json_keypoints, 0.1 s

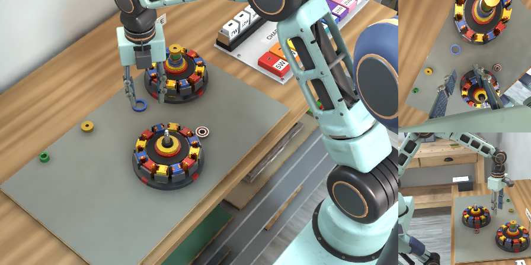R 570 -13 114, -1 0 -100, -65 -76 0, 49. Base. Camera -117 623 1106, 41 -49 -77, -77 -64 0
{"arm": {"points": [570.9, -13.3, 234.3, 592.3, 13.6, 114.2, 547.1, -39.2, 114.5]}, "base": [0.0, 0.0, 0.000]}

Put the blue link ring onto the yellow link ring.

{"arm": {"points": [609.2, -32.7, 206.8, 633.7, -7.4, 86.9, 585.2, -57.1, 86.6]}}
